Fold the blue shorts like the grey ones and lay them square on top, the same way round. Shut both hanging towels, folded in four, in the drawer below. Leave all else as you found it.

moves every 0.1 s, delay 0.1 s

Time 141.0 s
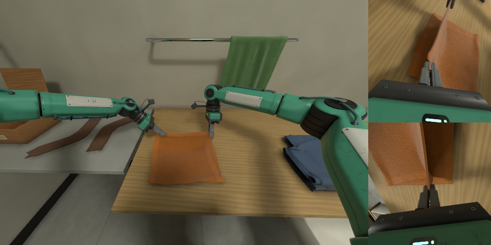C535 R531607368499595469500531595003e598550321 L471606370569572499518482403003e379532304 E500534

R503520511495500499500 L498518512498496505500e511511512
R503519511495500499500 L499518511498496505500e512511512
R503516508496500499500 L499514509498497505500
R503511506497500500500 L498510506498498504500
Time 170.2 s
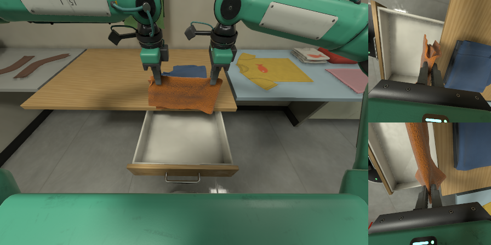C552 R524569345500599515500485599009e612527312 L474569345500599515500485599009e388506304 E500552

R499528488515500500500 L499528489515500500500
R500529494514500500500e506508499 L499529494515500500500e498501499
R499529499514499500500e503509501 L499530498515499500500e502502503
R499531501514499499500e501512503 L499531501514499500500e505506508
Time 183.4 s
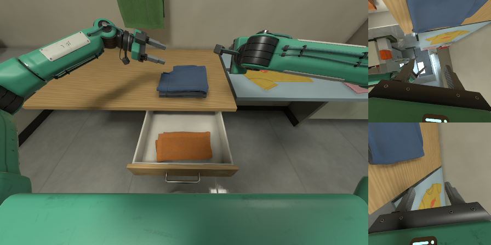C552 R547561385500545589500411545070e633537299 L477559390592535518494465594070e370555307 E500552

R505492513507500500500 L502492515493494485500
R504493511507500500500 L502493513493494486500
R504494510507500500500 L502494512494494486500
R504494509507500500500 L503494510494494485500
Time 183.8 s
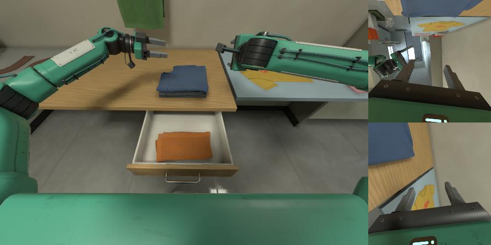C552 R549558391500535594500406535070e633539299 L477556397596516524480479596070e372563309 E500552

R503495507507500500500 L503494509493494485500e505518502
R502496505507500500500 L503495507493495485500
R501496503506500500500 L503496504494495487500
R500497502505500500500 L502497502496496490500
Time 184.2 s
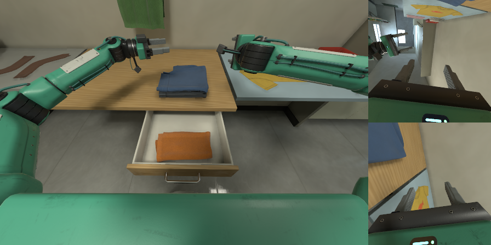C552 R550556394500526597500403526070e634542299 L479554401595497531469494595070e373571309 E500552

L500496500498497494500
R500499499501500500500
hold
hold
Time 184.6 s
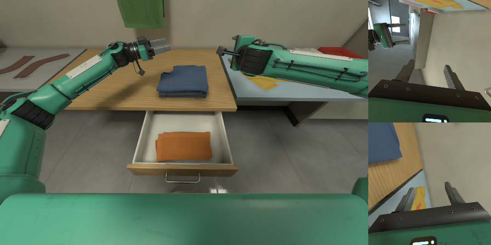C552 R550556395500522598500402522070e634543299 L479553402593491535465499594070e373574308 E500552

hold
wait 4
R501497503504500500500e498501502 L501498501500500497500
R502496507508500500500e499504502 L501497503501500495500
R503495511513500500500 L501497506503500493500
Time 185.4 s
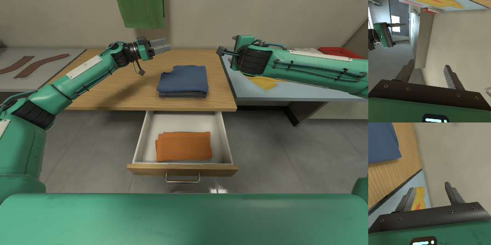C552 R551555396500518598500402518070e634543299 L479553403593489535465500594070e375576309 E500552

R504494513516500500500 L501496508504499491500
R505493514517500500500 L501497509504499490500
R505492514517500500500 L501496509504499490500
R504492514517500500500 L501496508504499490500
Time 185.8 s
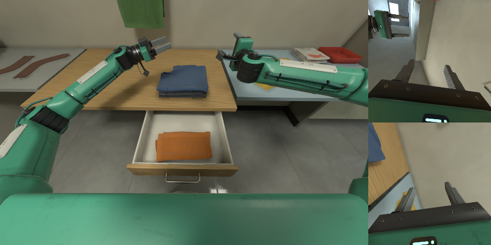C552 R552552402500495600500400495070e633550301 L479552406591475534464500593070e382586310 E500552

R504493513518500500500e494516508 L501496508504499490500e514514503
R504493513518500500500 L500496509504499490500e523519505
R504492512517500500500 L500496508504499490500
R504494509514500500500 L500499506502499492500
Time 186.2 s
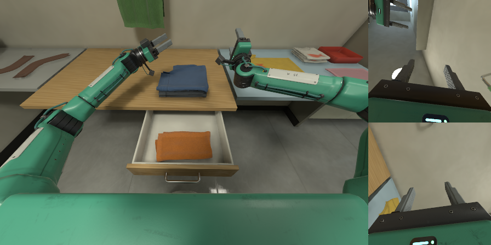C552 R554549408500469595500405469070e630556304 L480551411585460534463499593070e391595312 E500552

R503496506510500499500 L500498504502499494500
R500496502 L500497502
R499498500502500500500
hold
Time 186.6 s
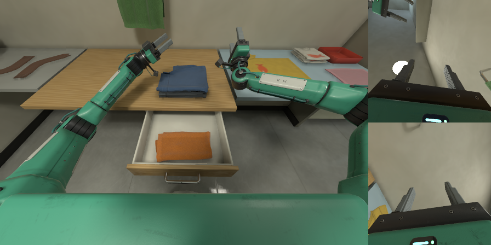C552 R555548411500458591500409458070e629559305 L480551413582453533462500593070e395598313 E500552

hold
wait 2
R500498498
hold
hold
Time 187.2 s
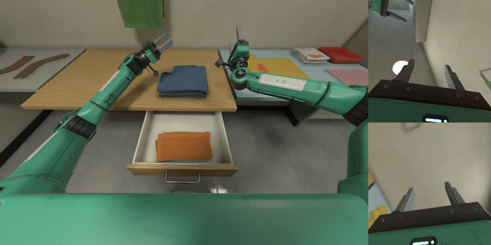C552 R555548411500457590500410457070e629559305 L480550413582453533462500593070e395598313 E500552

hold
Le499496501
Le493487503
Le488479504
Le488477504
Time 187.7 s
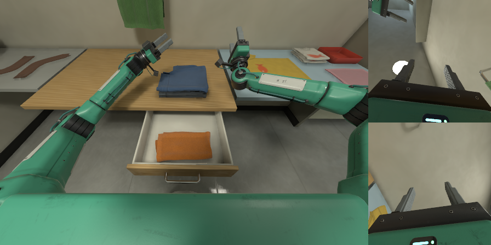C552 R555548411500457590500410457070e629559305 L480550413582453533462500593070e391593313 E500552

Le490476504
Le491475504
Le492474504
Le494474504
